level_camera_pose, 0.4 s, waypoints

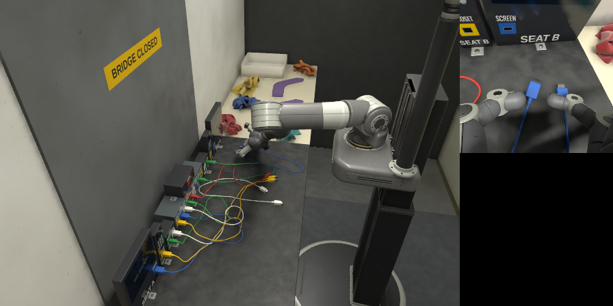R 24 1013 1464, -62 68 40, 47 -9 88, 29, tips 0 -27 157, 30 125 157, 0 25 160, -30 125 156. Camera 1047, -2 58 82, 100 3 0
R506753616438568540547491588029t500500500i500500500m500500500r500500500

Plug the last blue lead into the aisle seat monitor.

R505755615452568555569490572030
